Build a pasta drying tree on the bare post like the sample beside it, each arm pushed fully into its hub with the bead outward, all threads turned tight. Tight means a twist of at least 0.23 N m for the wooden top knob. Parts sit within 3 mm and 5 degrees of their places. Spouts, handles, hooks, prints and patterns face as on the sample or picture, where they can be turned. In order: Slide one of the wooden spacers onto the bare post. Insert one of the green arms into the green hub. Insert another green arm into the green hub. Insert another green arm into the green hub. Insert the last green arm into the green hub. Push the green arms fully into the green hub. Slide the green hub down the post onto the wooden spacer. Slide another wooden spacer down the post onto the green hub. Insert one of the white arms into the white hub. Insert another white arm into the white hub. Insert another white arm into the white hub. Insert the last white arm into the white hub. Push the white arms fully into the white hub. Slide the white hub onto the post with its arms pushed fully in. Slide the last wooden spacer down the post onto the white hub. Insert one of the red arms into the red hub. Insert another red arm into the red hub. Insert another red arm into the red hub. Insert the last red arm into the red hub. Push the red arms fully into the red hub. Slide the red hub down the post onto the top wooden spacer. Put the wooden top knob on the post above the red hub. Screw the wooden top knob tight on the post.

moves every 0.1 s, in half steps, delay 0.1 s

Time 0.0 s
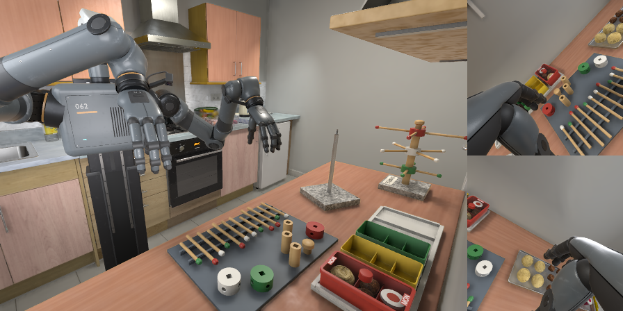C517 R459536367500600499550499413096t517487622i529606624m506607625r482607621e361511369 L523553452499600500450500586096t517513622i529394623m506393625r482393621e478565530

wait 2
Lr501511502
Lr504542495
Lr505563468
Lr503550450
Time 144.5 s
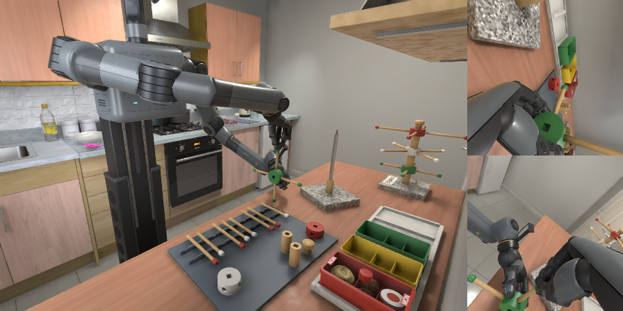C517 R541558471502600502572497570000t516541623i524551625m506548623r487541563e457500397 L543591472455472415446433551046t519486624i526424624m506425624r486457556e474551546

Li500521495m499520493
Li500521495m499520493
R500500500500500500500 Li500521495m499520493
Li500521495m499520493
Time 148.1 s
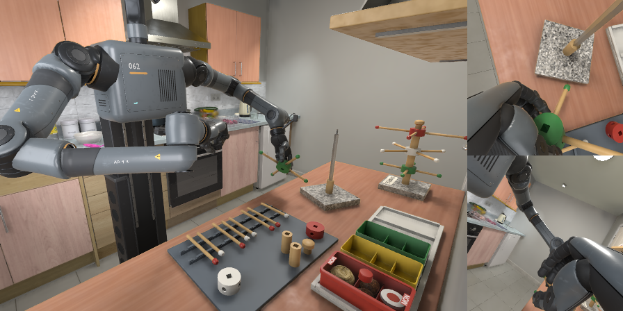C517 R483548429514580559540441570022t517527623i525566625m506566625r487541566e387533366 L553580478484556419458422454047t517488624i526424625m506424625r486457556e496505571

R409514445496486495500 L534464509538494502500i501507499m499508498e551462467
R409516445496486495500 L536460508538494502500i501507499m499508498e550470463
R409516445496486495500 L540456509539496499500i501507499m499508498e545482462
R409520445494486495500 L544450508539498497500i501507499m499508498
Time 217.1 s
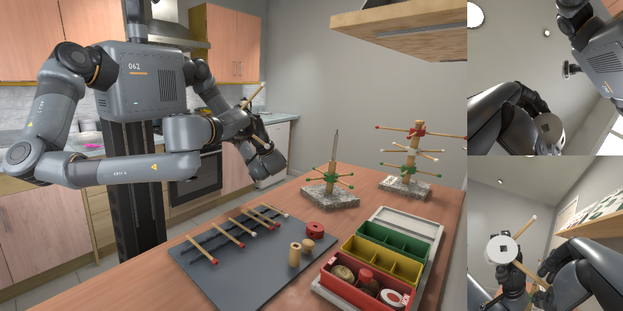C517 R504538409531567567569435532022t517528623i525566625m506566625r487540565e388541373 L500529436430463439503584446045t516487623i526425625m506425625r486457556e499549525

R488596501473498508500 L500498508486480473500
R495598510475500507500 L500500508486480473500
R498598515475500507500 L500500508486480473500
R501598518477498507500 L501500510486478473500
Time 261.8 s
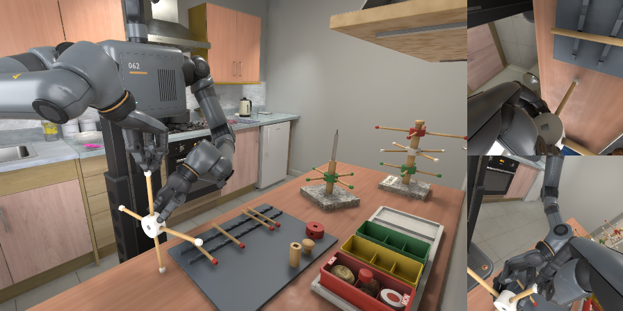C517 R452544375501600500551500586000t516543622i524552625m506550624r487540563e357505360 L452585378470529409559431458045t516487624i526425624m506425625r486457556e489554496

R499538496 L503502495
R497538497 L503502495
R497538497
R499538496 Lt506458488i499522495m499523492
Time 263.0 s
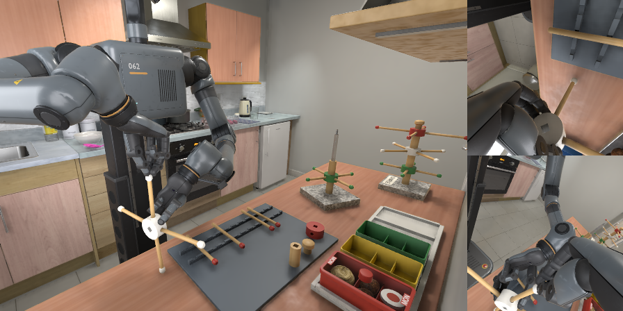C517 R453546374501600500551500586000t516543623i524552625m506550624r487540563e358506360 L453585377470529409559431458045t517487624i526425624m506425625r486457556e489555496

hold
hold
R501506498 L503502497
R500508500 L505502496
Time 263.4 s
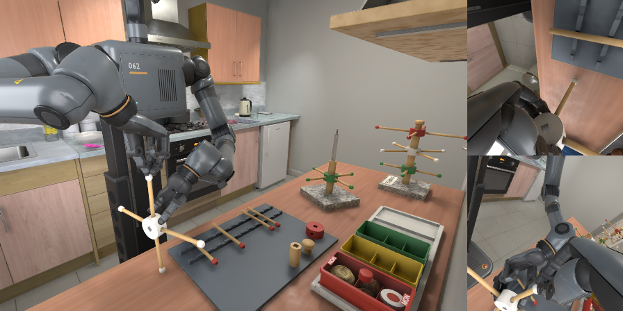C517 R453546374501600500551500586000t516543623i524552625m506550624r487540563e358506360 L453585377470529409559431458045t517487624i526425624m506425625r486457556e489554496

L507502496
L507502496
hold
L505500496
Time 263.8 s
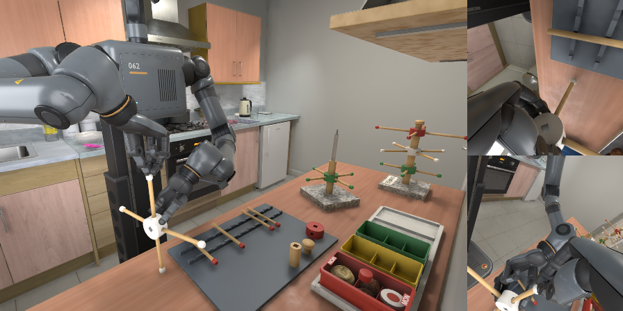C517 R453546374501600500551500586000t516543623i524552625m506550624r487540563e358506360 L453585377470529409559431458045t517487624i526425624m506425625r486457556e489554495

hold
hold
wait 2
R499504498 L501502498
R499496498
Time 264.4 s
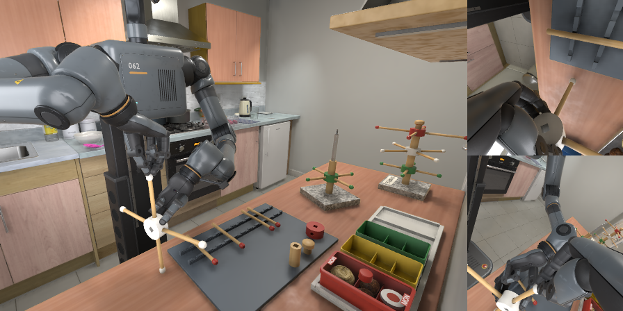C517 R453546374501600500551500586000t516543623i524552625m506550624r487540563e358506360 L454585377470530409559431458045t517487624i526425624m506425625r486457556e490554495

R500488500
R500480500i500496498
R500480500t501506498i500495498m500497499
R500484500t502507498r500500499
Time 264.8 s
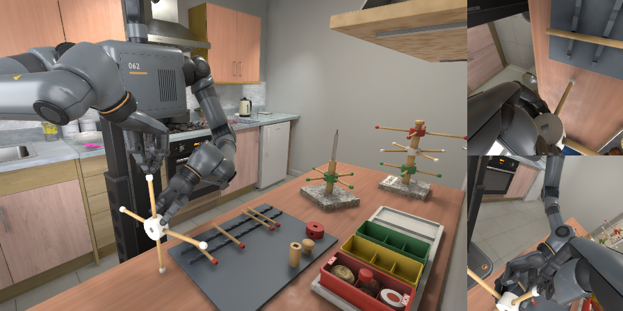C517 R453544374501600500551500586000t516542623i524552625m506550624r487540563e358505360 L454585377470530409559431458045t517488624i526426624m506426625r486457556e490554495

R500478500t502508497i499494497m500496498
R499470498t502509497i499493497
R494468493501498502500t502510496m500495497
R483470486t502511496i499492497
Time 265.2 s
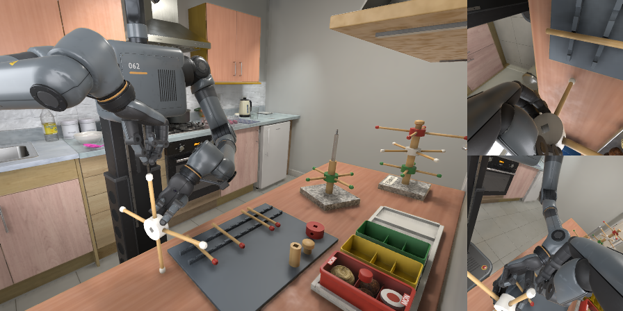C517 R452538374501600500551500586000t517543623i524552625m506550624r487540563e358502359 L454585377470530409559431458045t517488624i526426624m506426625r486457556e490554495

R471464477t501503499i500496499m500499500r500500497
R461458472500502500500t500500499i500497499m500500501 L500500500
R460464478501508502500i500497499r500501498 L498494501
R468476489501514502500t500501499m500500499r500501500 L498488501499500498500
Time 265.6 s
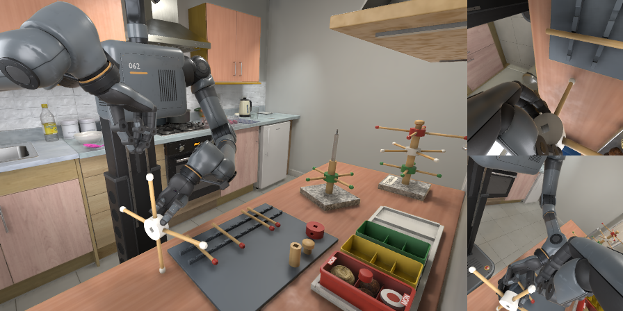C517 R447531370500600500551500586000t517542623i524553625m506550624r487540560e354497361 L454585377470530409559431458045t517488624i526426624m506426625r486457556e490554495

R482492497500512500500i500498499m500500499 L500480500495502497500
R494504500500508500500t500502500r500500501 L498476501492504494500
R500508500 L492482502485510490500
L484494501477514484500
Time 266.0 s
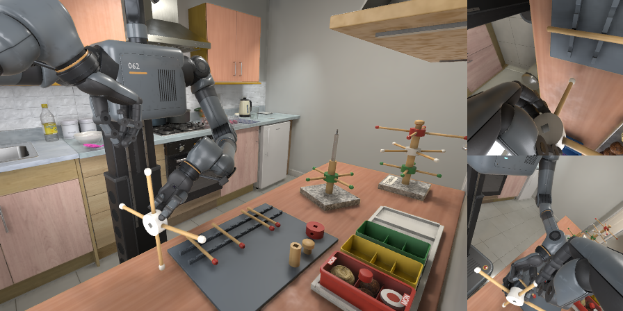C517 R442528368500600501558500581000t516542622i524552625m506550624r487541561e348493364 L453581377469527409556427460045t517487624i526426624m506426625r486457556e491554496

L477498500472516483500
Rm500499500 L475496499472516481500
L477494498472514481500
L479494498472514483500
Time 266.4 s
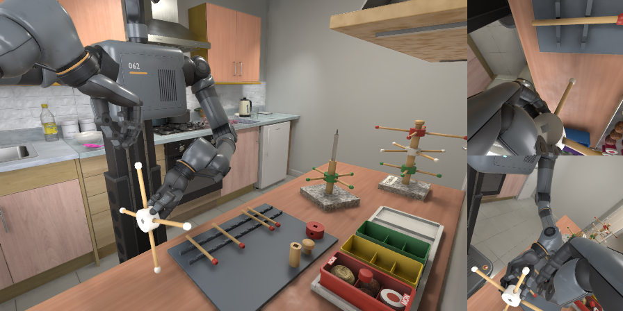C517 R442529368500600501558500581000t516542623i524553625m506550624r487541561e348493364 L448580377461513409541414470045t517487624i526426624m506426625r486457556e490554499

L482494495472514483500
L485494492472514481500
L489494491472514481500e493504504
L491494490472514481500
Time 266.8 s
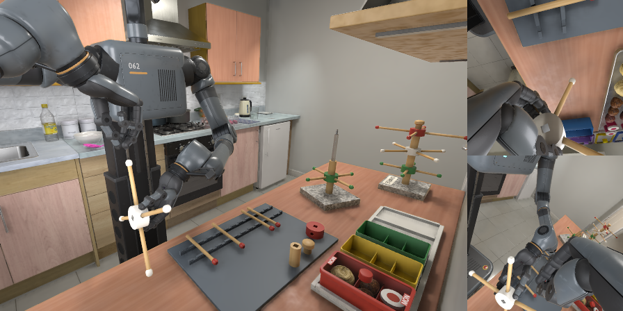C517 R442529368500600501558500581000t516542623i524553625m506550624r487541561e348493364 L445578375453501412528405484045t517487624i526426624m506426625r486457556e490555499

L495494489472514483500
L497494488472514483500
L501496487470512482500
L501498487470512482500
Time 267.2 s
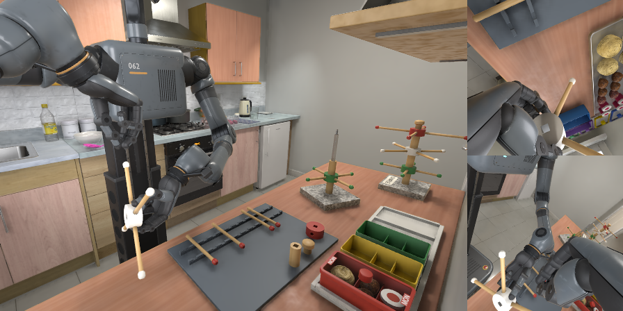C517 R442529368500600501558500581000t516542623i524553625m506550624r487541561e348493364 L443577373443490418514401502045t517487624i526426624m506426625r486457556e489555499

L501498489472512481500
L503498489472512481500i499521495m499522492
L505498488472512481500i499521495m499522492
L505500488472512481500i499521495m499522492
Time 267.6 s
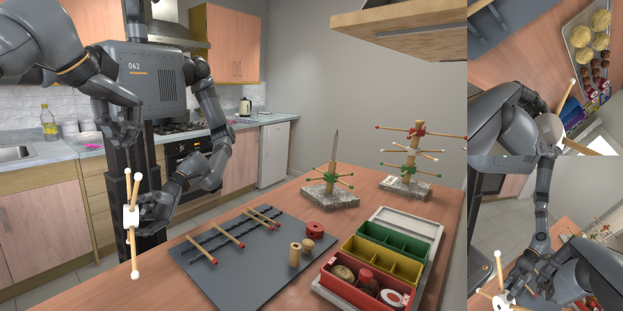C517 R442529368500600501558500581000t516542623i524553625m506550624r487541561e348493364 L443576371432481429500403526045t517487624i526425624m506425625r486457556e488556498

L507500490472512481500i499522495m499522492
L508502491472512481500i499522495m499522492
L504504493472512481500i499522494
L504506493471512479500
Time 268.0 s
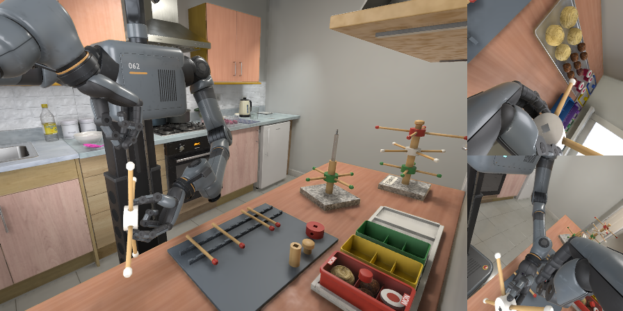C517 R442529368500600501558500581000t516542623i524553625m506550624r487541561e348493364 L444576369424477439492410543045t517487624i526425625m506425625r486457556e484557497

L505504494472512481500
L503504497474510482500
L501504498480508487500
L499502498487506491500
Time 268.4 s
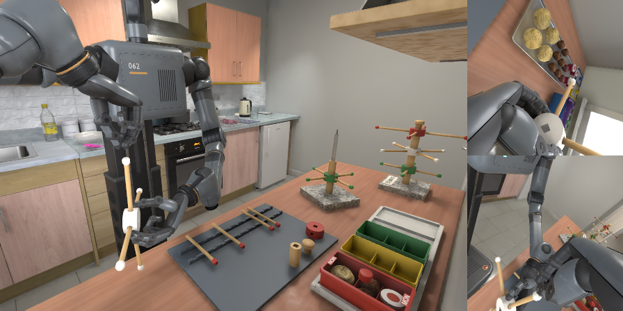C517 R442529368500600501558500581000t516542623i524553625m506550624r487541561e348493364 L444577368415477452485424563045t517487624i526426625m506426625r486457556e478558495

hold
L500500500
hold
hold
hold
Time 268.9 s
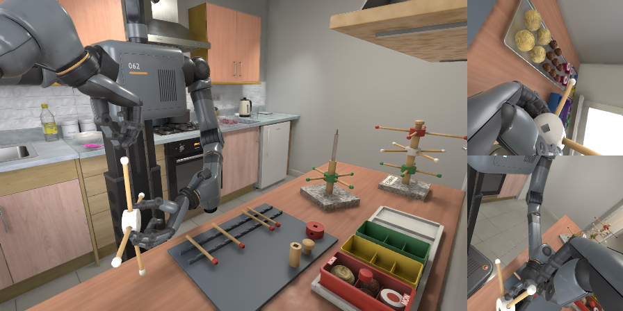C517 R442529368500600501558500581000t516542623i524553625m506550624r487541561e348493364 L444577368414477455485427566045t517487624i526426625m506426625r486457556e477558494

R500502500
R502504499t500501499 L500502500
R502508501 L502504499
R502510501 L502506499501500502500
R502510499 L504508499
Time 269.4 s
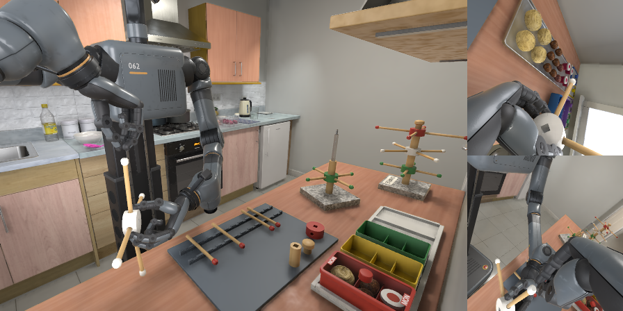C517 R442530368500600501558500581000t516541622i524552625m506550624r487541561e348493364 L444578368414477455485427566045t517487624i526426625m506426625r486457556e477558494

R502508499 L504510499501500504500
R502508499 L504510499
R502508499 L502510499
R502508499 L500508500
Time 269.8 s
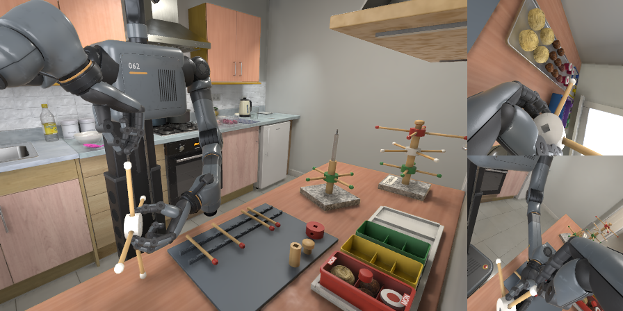C517 R443532368500600501558500581000t516541622i524552625m506550624r487541561e348494364 L445580367414475455486426566045t517487624i526426625m506426625r486457556e476558493

R502510499 L500506500
R504510499t500502500 L500506500
R504508499 L500506500
R502506499 L500506500
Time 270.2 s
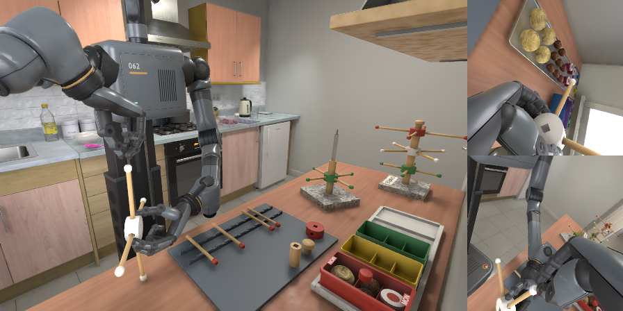C517 R444534367500600501558500581000t516541623i524552625m506550624r487541561e349496363 L445582367414475455486426566045t517487624i526426625m506426625r486457556e475558492

R501506502 L500506500
R501504502 L501506502502500499500
L501508502
L500500500500500500500i499521494m499522492
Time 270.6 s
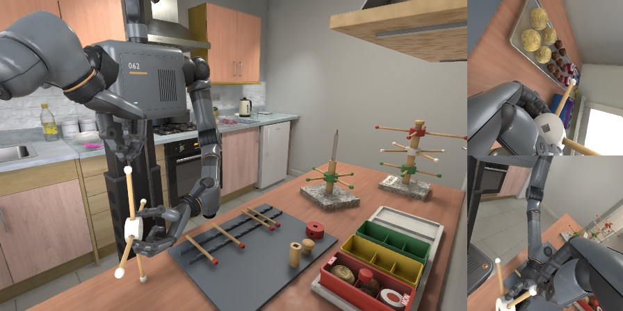C517 R444535368500600501558500581000t516541623i524552625m506550624r487541561e349496363 L445582367414476455486426566045t517488624i526426625m506426625r486457556e475558492

hold
hold
hold
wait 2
R500502500 L501500502
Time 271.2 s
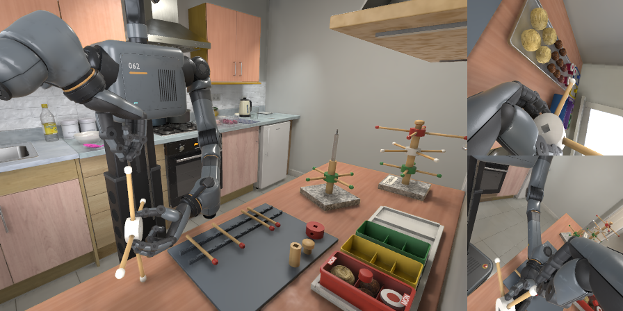C517 R444535368500600501558500581000t516541623i524552625m506550624r487541561e349496363 L445582367414476455486426566045t517488624i526426625m506426625r486457556e475558492

R500506500
R500510500
R498512501
R498512501
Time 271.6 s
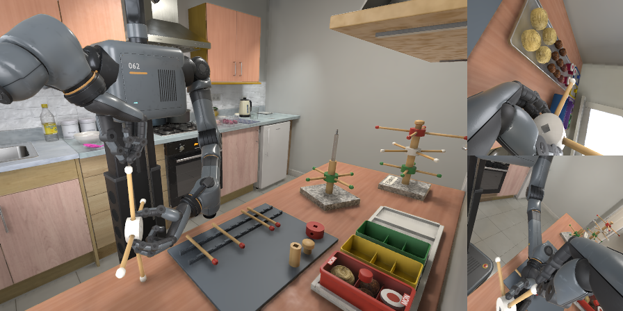C517 R444537367500600501558500581000t516541623i524552625m506550624r487541561e349496363 L445582367414475455486426566045t517488624i526426625m506426625r486457556e475558492

R500510500
R500510500
R500508500
R500506500
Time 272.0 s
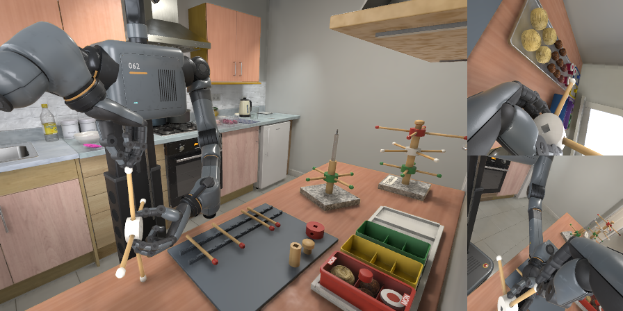C517 R443539367500600501558500581000t516541623i524553625m506550624r487541561e348497364 L445582367414475455486426566045t517488624i526426625m506426625r486457556e475558492

R500504500i500496500
hold
Rt501505498i500495498m500498499r500500501
Rt501506498i500496498r500500502
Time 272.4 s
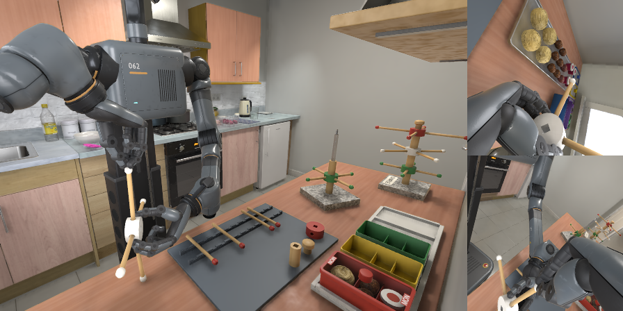C517 R444539368500600501558500581000t516541623i524551625m506549624r487541561e348497364 L445582367414475455486426566045t517488624i526426625m506426625r486457556e475558492

R500504500t501507498i500497498
Rt502509498i500496498m500498499 Li499521494m499522492
Rt502510497i500495498 L502498501i499521494m499522492
Rt501507499i500497499m500499500 L503498503499500498500i499521494m499522492
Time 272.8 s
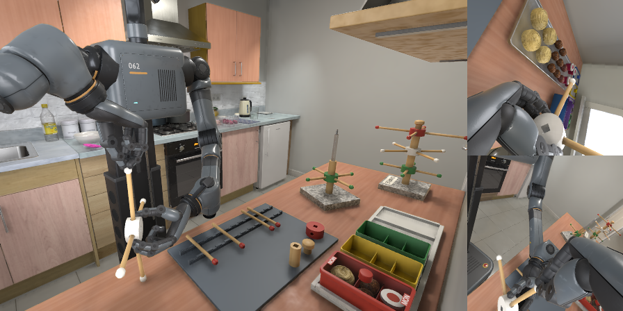C517 R444539368500600501558500581000t516541623i524550625m506549623r487541563e349497364 L445582367414476455486426566045t517488624i526426625m506426625r486457556e475558492

R499504498t501506498 L504498505499500496500i499521494m499522492
R499506498 L504498505499500496500i499521495m499522492
R500510500 Li499521495m499522492
R500514500r500499501 Li499521494
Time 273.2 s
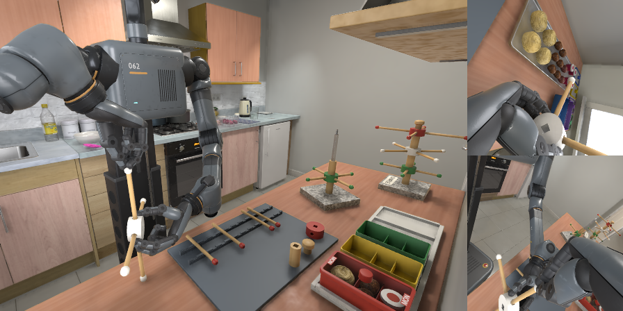C517 R444539367500600501558499581000t516541623i524550625m506548624r487541563e348497364 L446582368414477455485427566045t517487624i526425625m506426625r486457556e476558493

R499516498 Li499522494m499522491
R499520498 Li499522494m499522491
R497524497 L501500498i499522494m499522491
R497528497 L501502498i499521494m499522491
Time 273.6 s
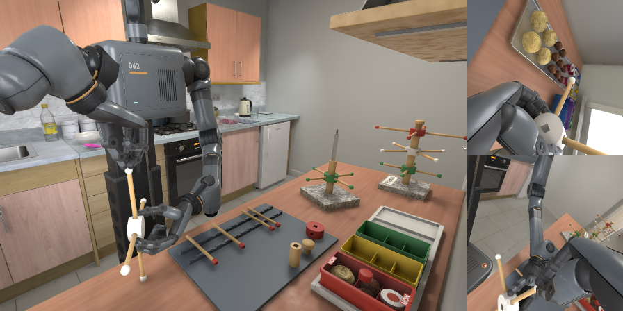C517 R444540368501600501558499581000t516540623i524550625m506547623r487540564e349498364 L446582369414477455485427566045t517488624i526426625m506426625r486457556e476558493

R497532497 Li499521494
R497536497 L501504496i499521495m499522492
R496536495 L501504496i499521495m499522492
R498534494 Li499521495m499522492
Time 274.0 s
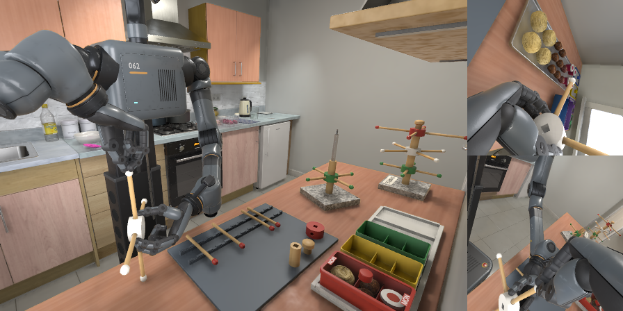C517 R444542368501600500558499581000t516540623i524550625m506547623r487540564e348498364 L446582369414477455485427566045t517488624i526426625m506426625r486457556e475558493

R499534496 L501506498i499521494m499522492
R497534497 Li499521494m499522492
R497534497 L501506498i499521494m499522492
R496532495 Li499521495m499522492
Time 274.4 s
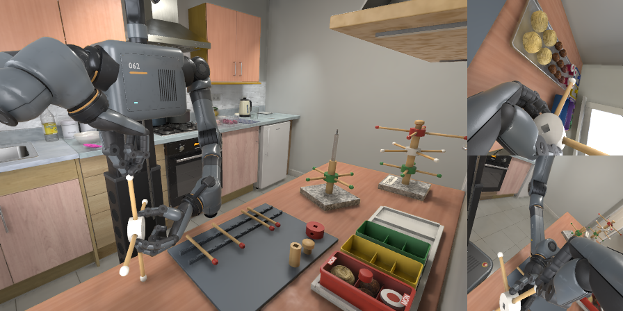C517 R444544368501600500558499581000t516540623i524550625m506547623r487540564e349499364 L446583369414477455484427566045t517488624i526426624m506426625r486457556e475558493

R496530495 L501504496i499521495m499522492
R498530494 Li499521495m499522492
Li499521494
Li499522494
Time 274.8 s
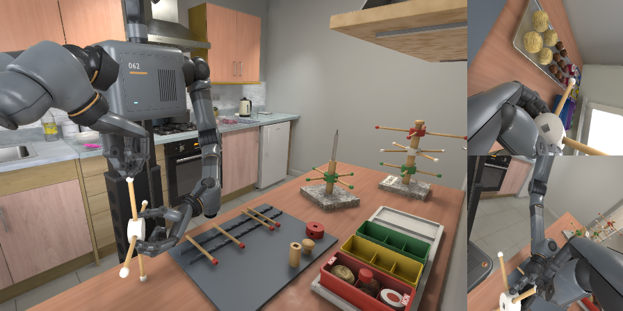C517 R444545368501600501558499581000t516540623i524550625m506547623r487540564e349500364 L446584369414477455484427566045t517487624i526425625m506426625r486457556e475558493

Li499522494m499522491
Li499521494m499522491
Li499521494
L501502496i499521495m499522492
R497528497 L501504496499500498500i499521495m499522492
R497530497 L501506496i499521495m499522492
R497532497 L501508496i499521494
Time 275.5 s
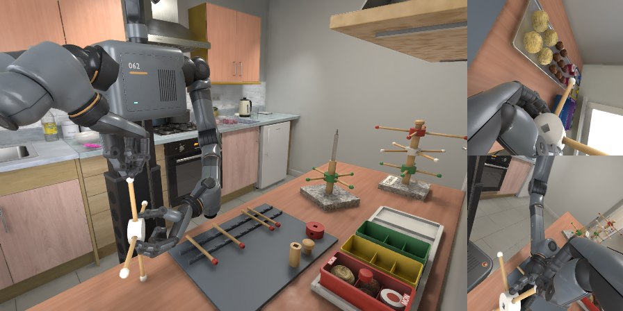C517 R444545368501600500558499581000t516540623i524550625m506547623r487540564e349500364 L446584368414477455484427567045t517487624i526425625m506426625r486457556e475558493

R496534495 L501508496502500499500i499521494
R496536495 L501508496i499521495m499522492
R496536495 Li500521495m499522492
R496534495 L501504498i500521495m499522492
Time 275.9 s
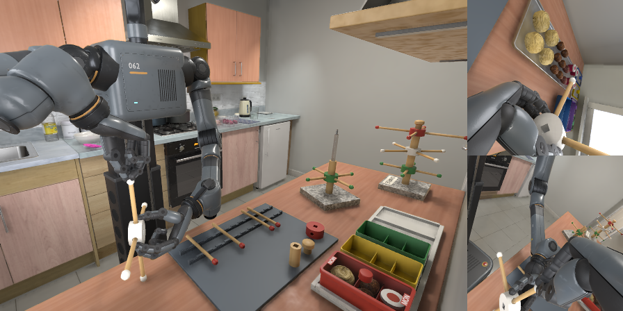C517 R444546368501600500558499581000t516540623i524550625m506547623r487540564e349500364 L446585368414478455484427566045t517488624i526426624m506426625r486457556e475558492

R494536495 Li500521495m499522492
Li499521494m499522491
R496536493 Li499521494m499522491
Li499521495m499522492
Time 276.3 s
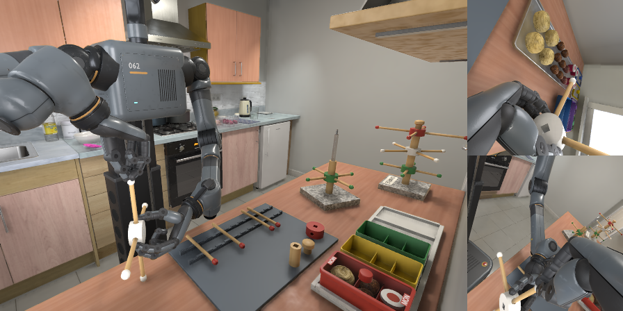C517 R444547368501600500558499581000t516540623i524550625m506546622r487540564e349500364 L446585369414478455484427566045t517488624i526426625m506426625r486457556e475558492

Li500521495m499522492
Li500521495m499522492
R496534493t501505499i500497499m500501501 Lt504460489i500520495m499520493
R496526493t500502500i500499500m500501500 Lt503468493i500516496m499517494
R496514493t500499500i500501500 Lt503473495i501514497m499514495
R496496495m500501500 Lt503476496i501512498m499513496
R499478496t500497500i500502501m500502500 Lt502478497i501510498m499511497
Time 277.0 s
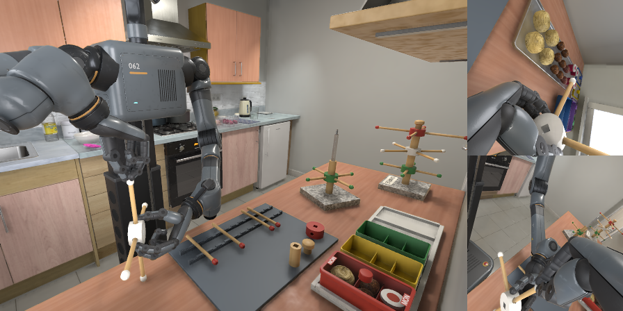C517 R443546368500600500558500581000t517539623i524552625m506547622r487540564e348500364 L446586368414478455484427566046t517489624i526426624m506426625r486457556e475559493

R502472499t500497500i500502501m500503500 Lt502479497i501509498m499510497
R501476502t500492500i501511500m500511501r500500501 Lt501481498i501509499m499509498
R499474502t500487500i501513499m500516502r500500502 Li501508499m499509498
R498468501500498500500t500490500i501511499m500514502r500500502 L502500499t501482498i501508499m499508498
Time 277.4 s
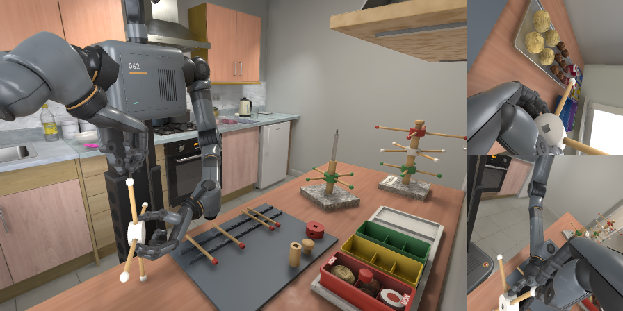C517 R444541368500600501558500581006t517534623i524557626m506555623r487540564e348498364 L446586368414478455484427566047t518489624i526426625m506426625r486457556e475559493

R491476496503488497500t500496500r500500502 L501494498i501508499m499508498
R477490494507478494500 L500486500t501483499i501508499m499508498
R457502494508470491500e483514513 L500476500497498497500i501508499m499508498
R439510497507468494500 L501466502493494492500t500484499i501508499m499508498
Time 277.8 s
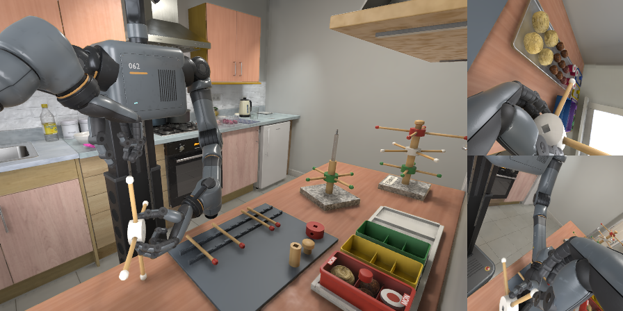C517 R439537367504600505546494589022t517527623i525566625m506566624r487540566e347497365 L446583368414479454483427566047t518489624i526425625m506426625r486457556e476558494

R424524505507468496500 L507462508489486484500i501508499m499508498
R419538515505466496500 L515460515485480477500i501507499m499508498
R420552525506468498500 L526454524486478475500i501507499m499508498
R426560532506470500500 L532448530489476476500
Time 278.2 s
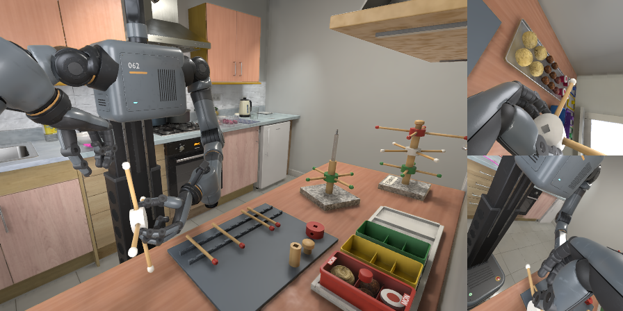C517 R424543368506599509526490596022t517527623i525566625m506566624r487540566e341498370 L448576370417486446466436569047t517489624i526425625m506426625r486457556e477559499

R434566538504472501500 L539446534492478479500e539492555
R442570544504472501500 L544446537493480483500
R449574546505472503500 L550446542498480486500
R457574546505472503500 L553446547500480485500
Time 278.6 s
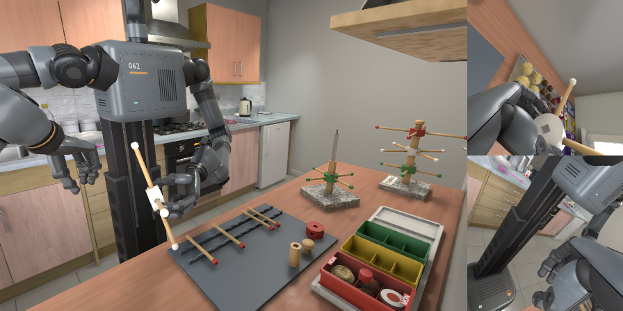C517 R409560378503599515503485599022t517527623i525566625m506566624r487540566e333501377 L459563378427496432444447564047t516489624i526425625m506425625r486457556e485557514

R466564541505472503500 L561446551502480487500e469504557
R476550534505474503500 L568446555504480486500
R489530520503480503500 L573448558507480488500
R496512509503488503500 L573450558507480488500
